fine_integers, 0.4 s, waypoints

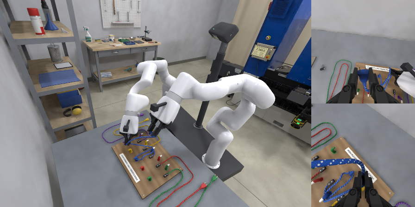R 597 113 168, 32 52 -80, 84 -54 -1, 6. L 523 280 389, 64 21 -73, 31 -95 0, 23. Camera 770 698 858, -41 -72 -56, -89 45 8
59749,11309,16780,-23777,-13019,-7980,596,52301,28033,38945,-27881,-4369,-10887,2337

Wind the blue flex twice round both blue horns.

63793,13104,6901,-23821,-12854,-8243,139,53481,27063,31003,-27932,-4077,-11055,0
